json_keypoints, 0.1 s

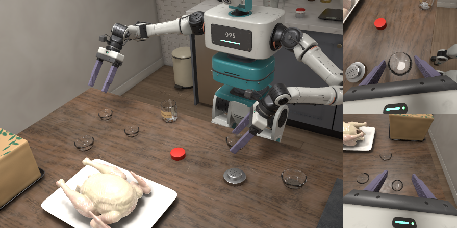R 605 -387 173, 67 -3 -74, -5 -100 -1, 88. L 459 215 33, 26 -51 -82, -89 -46 0, 104. Base. Camera 1397 788 892, -61 -58 -55, -64 76 -10
{"right": {"points": [525.0, -383.5, 262.2, 608.1, -333.4, 173.4, 602.5, -440.9, 172.8]}, "left": {"points": [427.0, 277.1, 131.4, 403.8, 186.9, 33.7, 513.5, 243.9, 33.2]}, "base": [0.0, 0.0, 0.000]}

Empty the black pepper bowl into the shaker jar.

{"right": {"points": [525.0, -383.4, 262.2, 608.1, -333.3, 173.4, 602.5, -440.8, 172.8]}, "left": {"points": [426.9, 277.2, 131.5, 403.7, 187.0, 33.8, 513.3, 244.0, 33.2]}, "base": [-0.3, 0.0, 0.000]}
